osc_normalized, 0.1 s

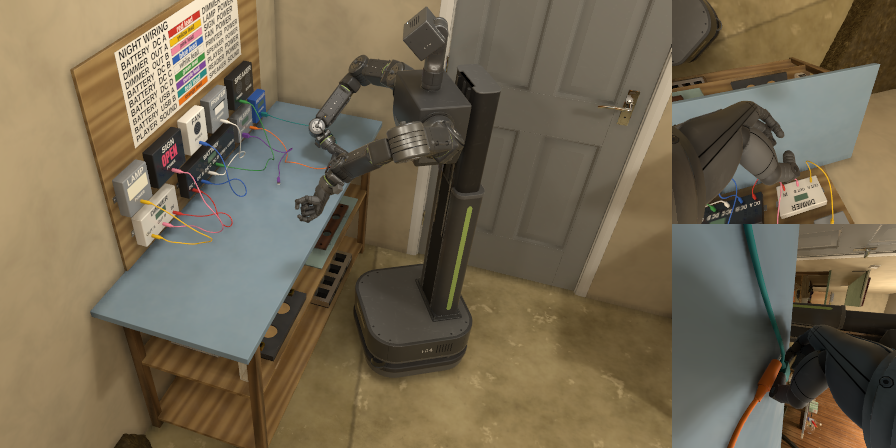R 271 -257 762, 12 71 -69, -99 14 -2, 7, tips 14 25 90, 15 53 92, 5 36 62, -9 34 56, -18 33 50. L 525 246 993, 98 8 -19, 19 1 98, 12, tips 14 -22 91, 14 -57 91, 5 -36 62, -8 -34 56, -18 -33 50. Base. Camera 714 1647 2120, -17 -75 -64, -98 20 3

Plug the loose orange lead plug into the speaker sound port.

[0.000, 0.000, 0.000, 0.000, 0.000, 0.000, 1.00, 0.007, 0.040, -0.028, 0.008, -0.034, -0.035, 0.000, 0.000, 0.000, 0.000, 0.000, 0.000, 0.000, 0.000, 0.000, 0.000, 0.000, 0.000, 0.000, 0.000, 0.000, 0.71, 0.000, 0.000, 0.000, 0.000, 0.000, 0.000, 0.000, 0.000, 0.000, 0.000, 0.000, 0.000, 0.000, 0.000, 0.000, 0.000, 0.000, 0.000]
